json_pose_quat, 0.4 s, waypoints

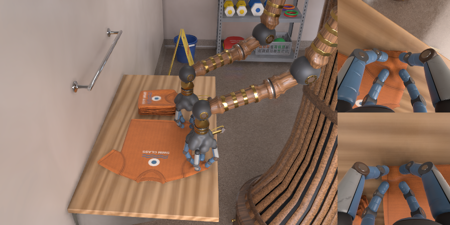R 542 -234 19, 0 0 -100, 88 48 0, 40, tips 0 -28 179, 30 0 179, 0 31 179, -30 0 179. L 557 68 19, 0 0 -100, -86 51 0, 41, tips 0 30 179, 32 0 179, 0 -31 179, -31 0 179. Base. Camera 886 1146 1080, -15 -81 -57, -98 20 -3
{"right": {"position": [0.542, -0.234, 0.019], "rotation": [0.001, 0.511, 0.859, 0.000], "gripper": 0.040, "thumb": [0.000, -0.028, 0.179], "index": [0.030, 0.000, 0.179], "middle": [0.000, 0.031, 0.179], "ring": [-0.030, 0.000, 0.179]}, "left": {"position": [0.557, 0.068, 0.019], "rotation": [0.001, -0.497, 0.868, -0.002], "gripper": 0.041, "thumb": [0.000, 0.030, 0.179], "index": [0.032, 0.000, 0.179], "middle": [0.000, -0.031, 0.179], "ring": [-0.031, 0.000, 0.179]}, "base": [0.000, 0.000, 0.000]}

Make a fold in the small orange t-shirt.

{"right": {"position": [0.542, -0.231, 0.017], "gripper": 0.024, "thumb": [0.000, -0.019, 0.179], "index": [0.023, 0.000, 0.179], "middle": [0.000, 0.023, 0.179], "ring": [-0.023, 0.000, 0.179]}, "left": {"position": [0.556, 0.065, 0.017], "rotation": [0.001, -0.497, 0.868, -0.001], "gripper": 0.027, "thumb": [0.000, 0.023, 0.179], "index": [0.025, 0.000, 0.179], "middle": [0.000, -0.023, 0.179], "ring": [-0.025, 0.000, 0.179]}}
